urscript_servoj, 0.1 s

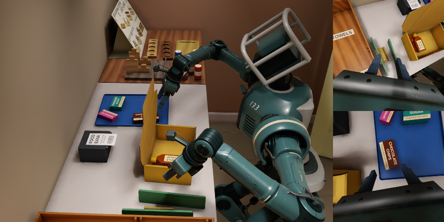R joints 95 61 -84 119 -104 80 52, 484 -234 107, 46 7 -89, 13 -99 -1, 70. L joints 4 92 27 114 -70 82 -7, 407 360 224, 47 -34 -82, -58 -81 0, 41. Torso joints 277. Base. Camera 380 1213 1005, 4 -84 -55, -100 -5 -1
servoj([1.6527, 1.0651, -1.4612, 2.0747, -1.8159, 1.3987, 0.9002]) # right
rq_move(92) # right
servoj([0.0691, 1.6095, 0.4654, 1.9875, -1.2169, 1.4265, -0.1188]) # left
rq_move(161) # left
set_torso([0.277])
set_base([0.000, 0.000, 0.0000])

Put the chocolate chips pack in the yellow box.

servoj([1.6153, 0.9878, -1.4671, 1.9086, -1.8355, 1.3416, 0.7906]) # right
servoj([0.0701, 1.6082, 0.4660, 1.9882, -1.2172, 1.4282, -0.1183]) # left
set_base([0.000, 0.000, -0.0001])
